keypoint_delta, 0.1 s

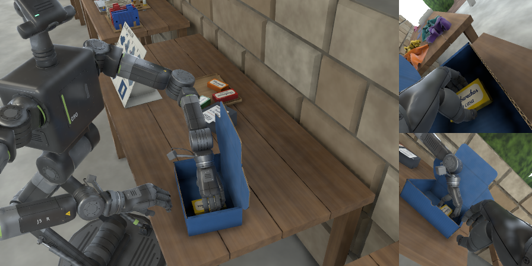R -172 822 722, 38 91 19, 81 -42 40, 31, tips 15 24 124, 21 70 125, 4 69 126, -12 70 121, -27 72 110. L -33 942 830, 0 100 0, -21 0 98, 52, tips 14 -8 125, 20 -75 126, 4 -75 125, -12 -76 121, -28 -71 109. Base. Camera 973, -4 61 79, 100 6 0

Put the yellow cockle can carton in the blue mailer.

R500500500497502498504498502t500500500m500500500r500500500l500500500 L500503501501499496499500505t500500500i500499501m500499501r500499501l500500500 B500500500
